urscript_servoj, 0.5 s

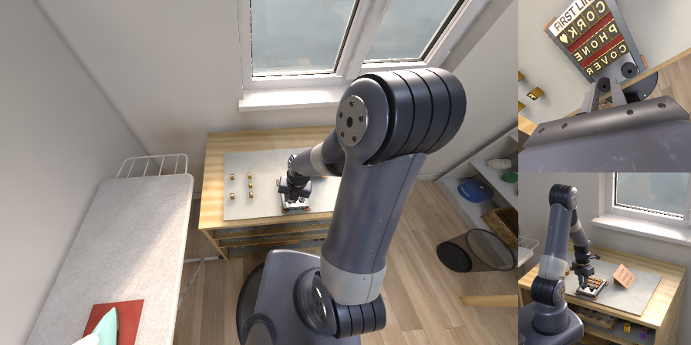R joints -24 33 114 1 33 20, 363 136 65, 0 0 -100, 5 -100 0, 23. Torso joints 509. Base. Head 15 55. Camera 10 173 724, 56 15 -82, 26 -97 0
servoj([-0.4159, 0.5753, 1.9865, 0.0089, 0.5809, 0.3544])
rq_move(202)
set_torso([0.509])
set_base([0.000, 0.000, 0.0000])
set_head([0.2601, 0.9585])

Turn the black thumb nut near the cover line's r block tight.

servoj([-0.4154, 0.5768, 1.9864, 0.0077, 0.5778, 1.4516])
rq_move(216)
set_base([0.000, 0.000, 0.0002])
